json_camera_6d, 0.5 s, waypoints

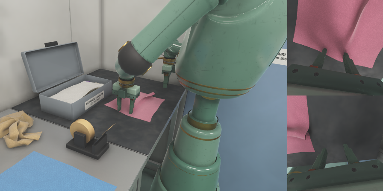R 125 -64 1109, -8 91 42, 27 -38 88, 48. L -83 63 896, -8 90 43, 93 23 -30, 48. Base. Camera 455, 9 -90 -42
{"right": {"position": [0.125, -0.064, 1.109], "rotation": [-0.960, -0.183, 0.214, 0.270, -0.382, 0.884], "gripper": 0.048}, "left": {"position": [-0.083, 0.063, 0.896], "rotation": [0.366, -0.376, 0.851, 0.927, 0.230, -0.297], "gripper": 0.048}, "base": [0.000, 0.000, 0.000]}

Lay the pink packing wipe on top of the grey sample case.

{"right": {"position": [0.087, -0.064, 1.099], "rotation": [-0.997, -0.066, -0.048, -0.016, -0.416, 0.909], "gripper": 0.039}, "left": {"position": [-0.084, 0.063, 0.892], "rotation": [0.368, -0.369, 0.853, 0.926, 0.233, -0.299], "gripper": 0.048}, "base": [0.000, 0.000, 0.000]}
